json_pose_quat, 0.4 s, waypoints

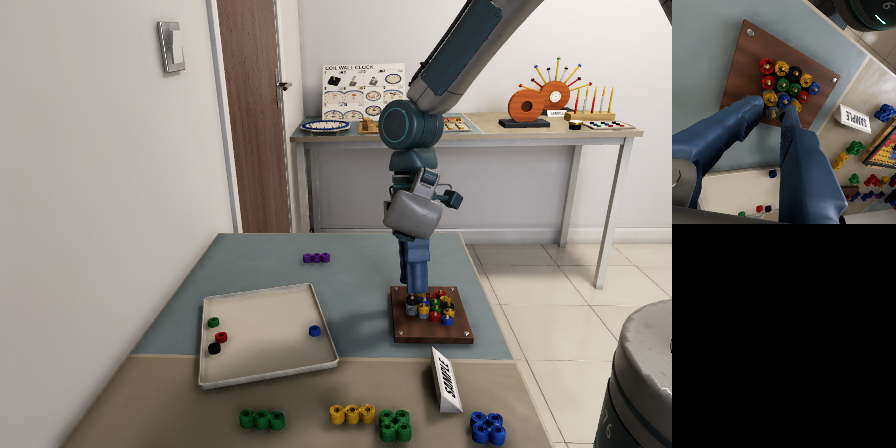R 438 -129 56, -7 24 -97, -26 93 25, 27. Base. Camera 426 544 432, 19 -91 -38, -98 -19 -3
{"arm": {"position": [0.438, -0.129, 0.056], "rotation": [0.020, 0.135, -0.983, -0.127], "gripper": 0.027}, "base": [0.000, 0.000, 0.000]}

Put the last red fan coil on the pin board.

{"arm": {"position": [0.485, -0.110, 0.076], "rotation": [0.005, 0.019, -0.992, -0.127], "gripper": 0.019}}
